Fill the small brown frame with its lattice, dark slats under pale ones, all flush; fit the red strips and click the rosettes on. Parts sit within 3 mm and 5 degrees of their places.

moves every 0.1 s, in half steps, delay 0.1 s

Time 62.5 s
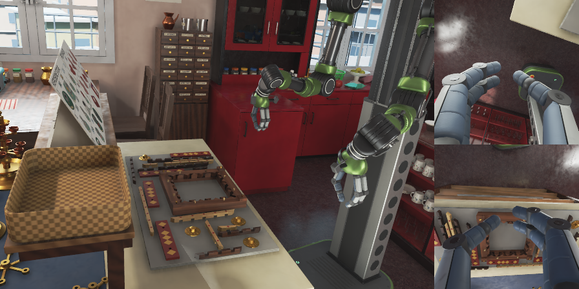C522 R553627630504600492544491411019t500482646i512517646m488517646e625585673 L602629485505600492451509587019t500519646i512483646m488483646e659571544

hold
hold
R501498504
L503498503
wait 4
B503499499
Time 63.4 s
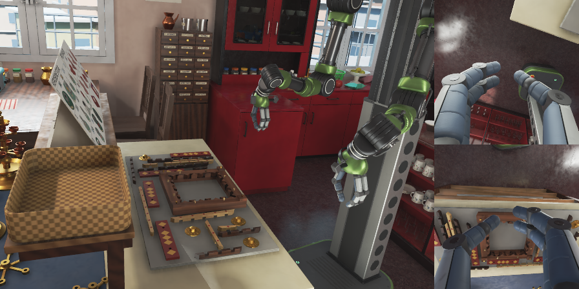C522 R553627631504600492544491411019t500482646i512517646m488517646e625585673 L602629485505600492451509587019t500519646i512483646m488483646e659571544

B509497496
B519494492
L495498503 B528491488
L491500503500500500500 B537487484
B544485481
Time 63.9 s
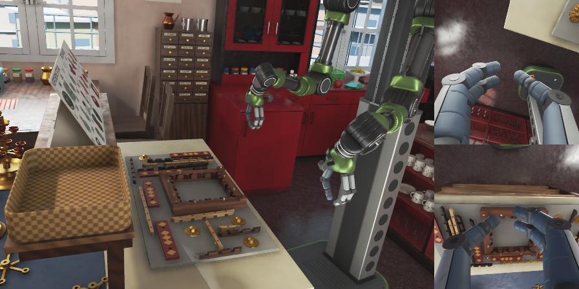C522 R542627633503600492541491409019t500482646i512517646m488517646e615585673 L587628486504600492454509588019t500519646i512483646m488483646e645571543

L495500503 B550483479
B552482478
R503498503 B554481477
B553481477
B552482478
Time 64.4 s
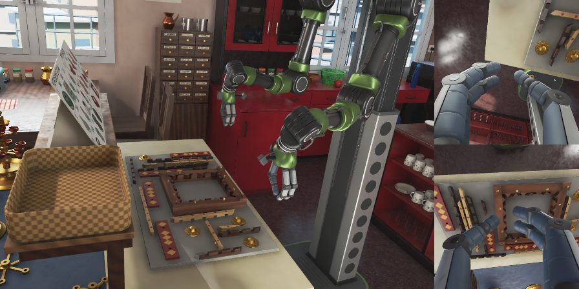C522 R510627641503600492533491406019t500482646i512517646m488517646e589585674 L541629490504600492462509592019t500519646i512483646m488483646e609571542

B548484479
B543486481
B535488484
B527491488
B518494492
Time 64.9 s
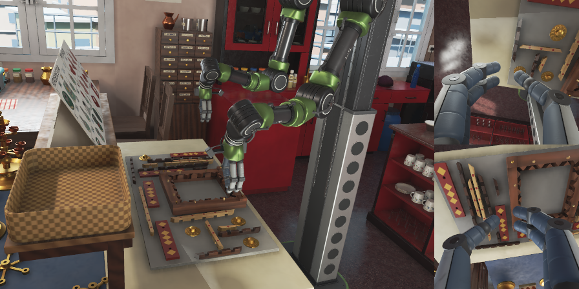C522 R491628648503600491528491404019t500482646i512517646m488517646e570585677 L513629496503600492467509594019t500519646i512483646m488483646e581572544

B509497496
hold
hold
hold
hold
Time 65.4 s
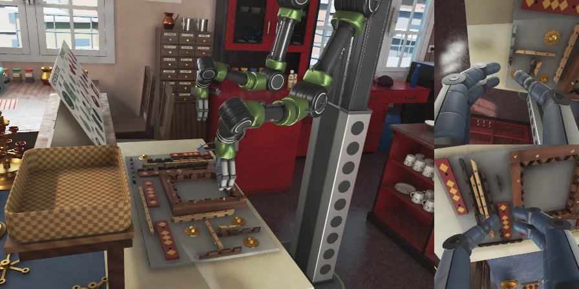C522 R490627649502600491527491404019t500482646i512517646m488517646e568585677 L512628496503600492467509594019t500519646i512483646m488483646e578571544

hold
hold
hold
hold
hold
